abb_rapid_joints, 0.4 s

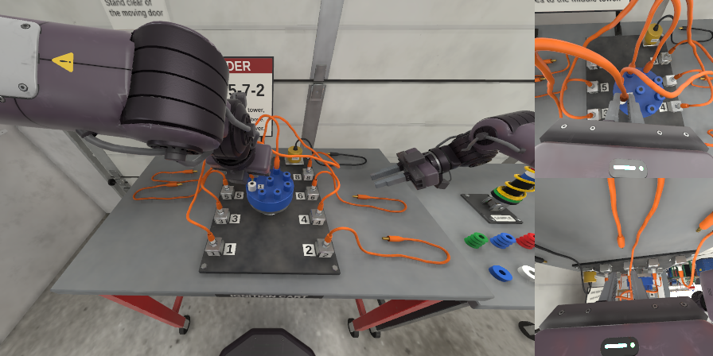R joints 117 70 -120 79 -64 64 28, 517 -326 75, 8 83 -55, -100 10 1, 24. L joints 144 28 -106 124 -68 10 -2, 456 36 163, 55 -10 -83, -19 -98 0, 13. Torso joints 556. Base. Head 0 43. Camera 139 -3 441, 73 0 -69, 0 -100 0
T_ROB_R: MoveAbsJ [117.4,69.9,-120.4,79.1,-64.0,63.5,28.3], vmax, fine, tool0;
T_ROB_R: g_MoveTo 23.8;
T_ROB_L: MoveAbsJ [143.8,27.5,-106.4,123.8,-68.3,10.2,-2.5], vmax, fine, tool0;
T_ROB_L: g_MoveTo 12.9;
Set_torso [555.5];
Set_base [0.0,0.0,0.0];
Set_head [0.0,43.1];

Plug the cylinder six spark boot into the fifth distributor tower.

T_ROB_R: MoveAbsJ [115.2,70.1,-120.0,79.0,-62.0,62.8,28.2], vmax, fine, tool0;
T_ROB_L: MoveAbsJ [143.6,27.7,-106.5,123.6,-68.2,10.0,-2.7], vmax, fine, tool0;
T_ROB_L: g_MoveTo 0.0;
Set_base [-0.1,0.1,0.0];
Set_head [-0.1,43.1];
